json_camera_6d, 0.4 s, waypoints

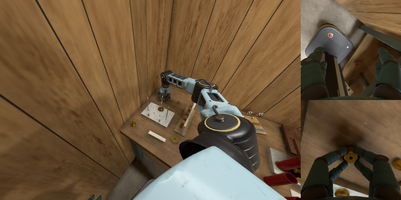R 114 -12 849, 0 71 71, 100 4 -4, 14, tips 19 -15 130, 19 15 131, -19 16 131, -19 -15 131. L -254 511 430, 21 42 88, 4 -91 42, 112, tips 19 66 131, 19 -66 131, -19 -66 131, -19 66 131. Base. Head -42 45. Camera 1374, 0 -71 -71
{"right": {"position": [0.114, -0.012, 0.849], "rotation": [0.057, -0.707, 0.705, 0.998, 0.039, -0.041], "gripper": 0.014, "thumb": [0.019, -0.015, 0.130], "index": [0.019, 0.015, 0.131], "middle": [-0.019, 0.016, 0.131], "ring": [-0.019, -0.015, 0.131]}, "left": {"position": [-0.254, 0.511, 0.430], "rotation": [-0.978, 0.054, 0.202, 0.037, -0.907, 0.420], "gripper": 0.112, "thumb": [0.019, 0.066, 0.131], "index": [0.019, -0.066, 0.131], "middle": [-0.019, -0.066, 0.131], "ring": [-0.019, 0.066, 0.131]}, "base": [0.000, 0.000, 0.000], "head": [-0.731, 0.784]}

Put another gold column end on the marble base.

{"right": {"position": [0.114, -0.070, 0.790], "rotation": [0.056, -0.708, 0.704, 0.998, 0.039, -0.041], "gripper": 0.000, "thumb": [0.019, -0.005, 0.126], "index": [0.019, 0.000, 0.125], "middle": [-0.019, 0.000, 0.125], "ring": [-0.019, 0.001, 0.124]}, "left": {"position": [-0.254, 0.511, 0.430], "rotation": [-0.978, 0.054, 0.202, 0.037, -0.907, 0.420], "gripper": 0.112, "thumb": [0.019, 0.066, 0.131], "index": [0.019, -0.066, 0.131], "middle": [-0.019, -0.066, 0.131], "ring": [-0.019, 0.066, 0.131]}, "base": [0.000, 0.000, 0.000], "head": [-0.732, 0.783]}
